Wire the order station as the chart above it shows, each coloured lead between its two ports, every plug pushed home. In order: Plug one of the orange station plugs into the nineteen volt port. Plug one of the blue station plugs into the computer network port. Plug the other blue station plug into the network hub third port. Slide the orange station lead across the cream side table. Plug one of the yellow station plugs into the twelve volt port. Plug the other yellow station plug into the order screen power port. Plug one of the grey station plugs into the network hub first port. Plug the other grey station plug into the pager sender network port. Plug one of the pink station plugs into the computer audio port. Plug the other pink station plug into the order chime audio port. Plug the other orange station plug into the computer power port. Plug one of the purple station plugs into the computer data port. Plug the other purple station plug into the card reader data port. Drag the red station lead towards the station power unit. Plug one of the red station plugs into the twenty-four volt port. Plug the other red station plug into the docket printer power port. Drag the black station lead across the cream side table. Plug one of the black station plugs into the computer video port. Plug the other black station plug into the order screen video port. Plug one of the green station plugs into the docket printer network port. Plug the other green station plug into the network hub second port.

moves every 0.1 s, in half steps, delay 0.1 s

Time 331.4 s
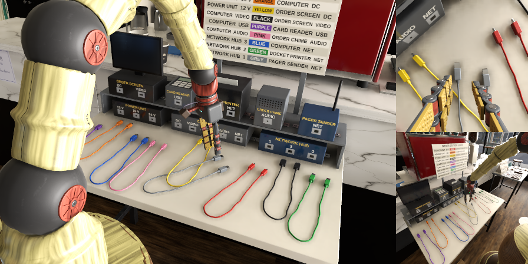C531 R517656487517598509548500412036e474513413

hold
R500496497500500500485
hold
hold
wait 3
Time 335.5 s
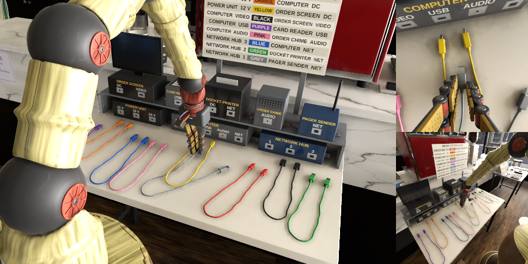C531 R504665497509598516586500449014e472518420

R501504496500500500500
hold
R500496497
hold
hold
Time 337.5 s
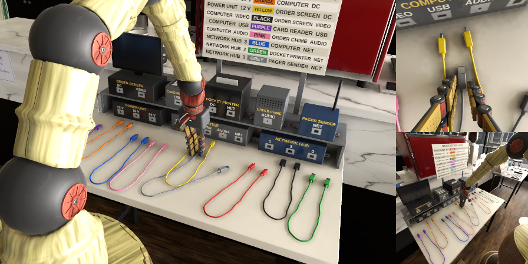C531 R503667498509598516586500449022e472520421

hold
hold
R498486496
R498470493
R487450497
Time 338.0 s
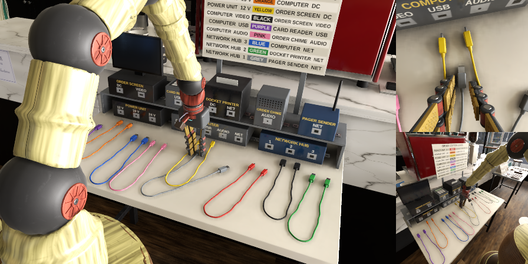C531 R503666497509598516586500449025e472519421

R472434503
R448436519500498500511
R425454534
R411478548
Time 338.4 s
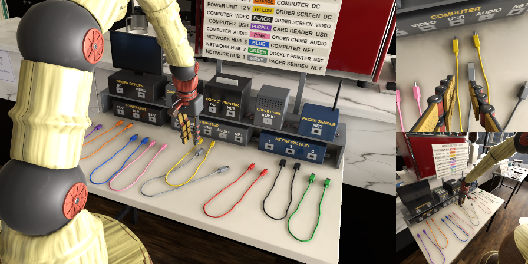C531 R496655500509598516587500450025e467513417

R407490556
R407496556
R407496556502498501500
R407494556
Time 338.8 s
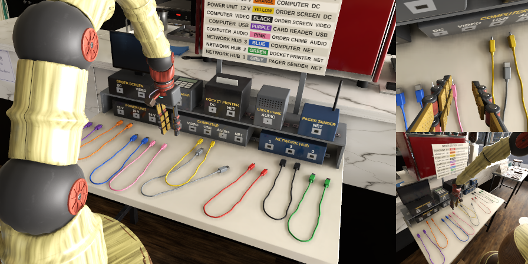C531 R477654511510598515587499450036e458514422

R407494556502498501500
R406496554502498501500
R406498557502496501500
R406496557
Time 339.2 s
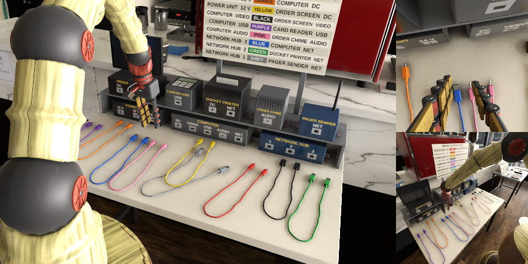C531 R458654523509598516587500451036e448519428

R407496556
R407494556502498501500
R407494556
R410498553
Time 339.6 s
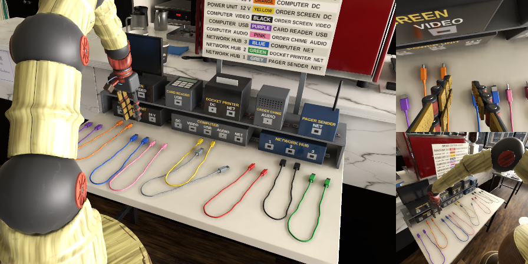C531 R439653535509598516588500453036e439526435

R416502548
R435508537
R460512524502498501500
R480510509
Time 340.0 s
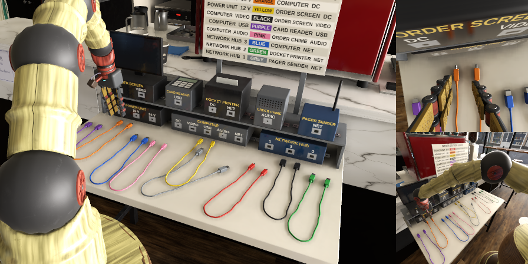C531 R423655545509598515588499453036e430535441

R494502501
hold
hold
hold
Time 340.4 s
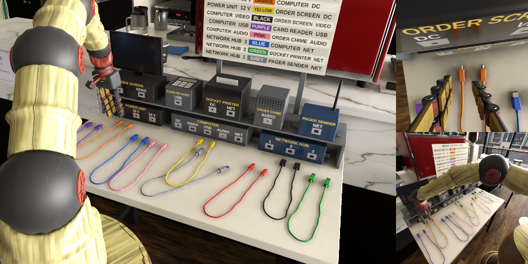C531 R422656546508598516589500454036e429538442

R502512501501500498482
R503526503
R503542503
R502544504
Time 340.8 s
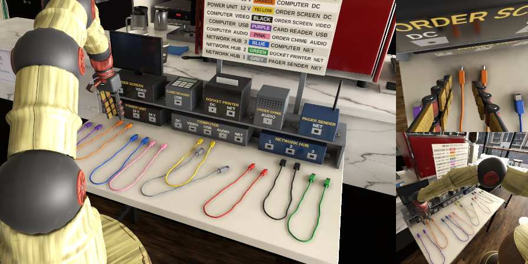C531 R422661547509598516589500454034e429540443

R500536500
R500522497
R500506497
hold
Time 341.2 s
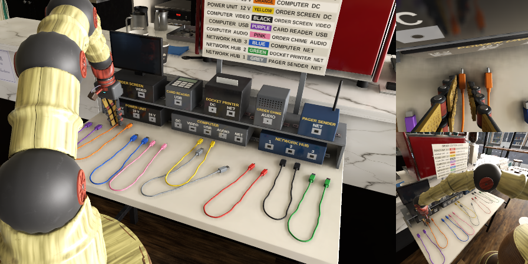C531 R422668547509598516589500454018e429545445

hold
R501496496500500500482
hold
R500498497
hold
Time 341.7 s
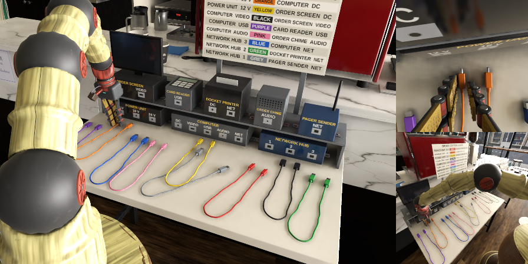C531 R422668547509598516589500454016e429545445

hold
hold
hold
hold
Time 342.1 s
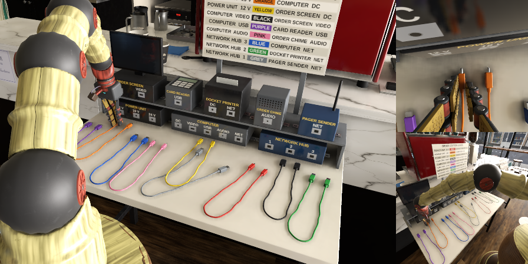C531 R422668547509598516589500454011e429545445

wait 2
R501480496
R504462493
R510446485500498500500
R520448473500494500500
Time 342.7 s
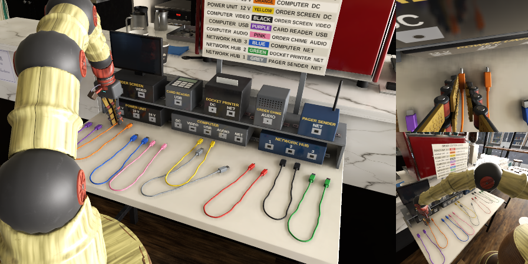C531 R422665547509598517589500454011e429543444

R533464463500490500500
R541484456500488500500
R540504468499490502500
R533512488497492500500
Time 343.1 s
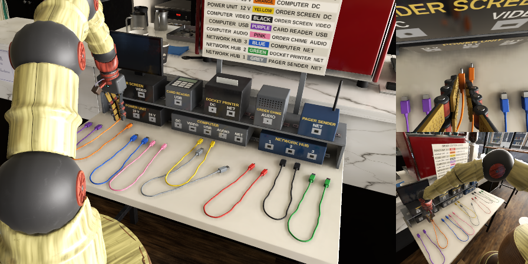C531 R428658540508598518591500459011e433533439

R526518519498494499500
R521516538
R516508537
R512498526
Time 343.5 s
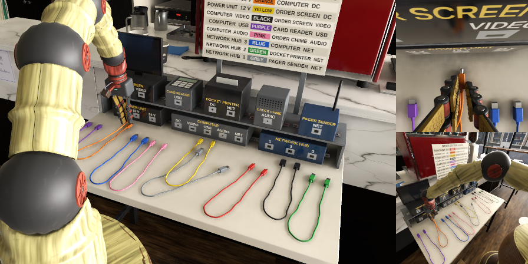C531 R433662542507598517593500463011e436537442

R505492512
hold
hold
hold
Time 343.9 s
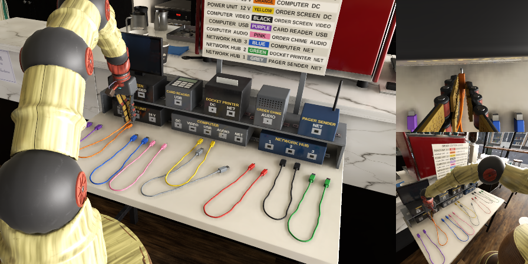C531 R436662547507598517593500463011e437540444

hold
R503496503
R505496507
R505496509
R505494509
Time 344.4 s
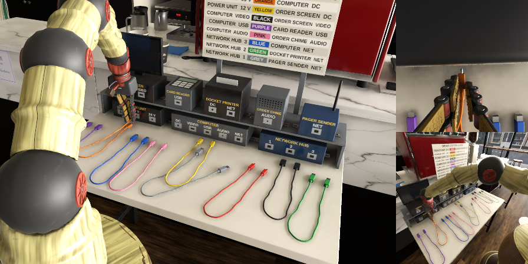C531 R436663548507598517593500463011e437541444

R505494509
R507494511
R507494514
R507494516
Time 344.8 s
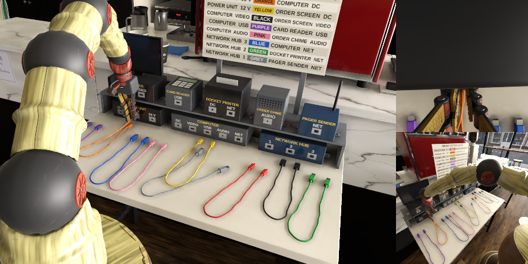C531 R437663549507598516593500463011e437543445

R507496516
R507496516
hold
R504494508
